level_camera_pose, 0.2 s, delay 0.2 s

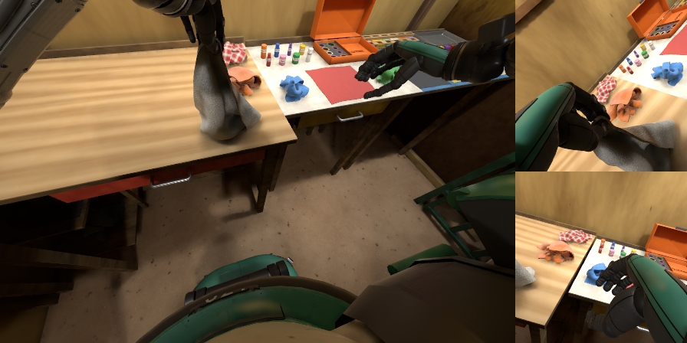R 273 227 399, -51 85 16, -19 -29 94, 40, tips 15 19 124, 21 74 125, 4 75 125, -12 75 121, -28 77 109. L -75 163 380, 4 95 32, -11 33 -94, 0, tips 16 -48 120, 22 -60 125, 4 -58 124, -12 -54 121, -27 -56 109. Base. Head -17 49. Camera 1240, 4 85 53, 100 -5 0
R568557350449585516481471594040t500500500i500500500m500500500r500500500l500500500 L481541345504595532489533406000t500500500i500500500m500500500r500500500l500500500 B500500500 E500500

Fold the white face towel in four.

R560557349436576511487475596040 L473528342504593537487537408000t504479488i498519492m500507497
